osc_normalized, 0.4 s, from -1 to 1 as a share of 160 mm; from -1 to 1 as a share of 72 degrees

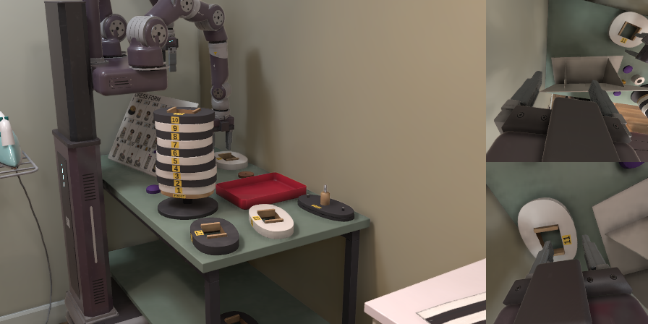R 384 -56 796, 1 9 -100, -100 8 0, 58. L 301 233 1080, -1 0 -100, 0 -100 0, 94. Base. Camera -610 -1939 1366, 48 83 -28, 86 -51 -1

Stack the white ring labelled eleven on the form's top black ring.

[-0.011, 0.104, -0.061, 0.000, 0.000, -0.014, -0.23, 0.000, 0.000, 0.000, -0.002, 0.001, 0.000, -1.00, 0.000, 0.000, 0.000]
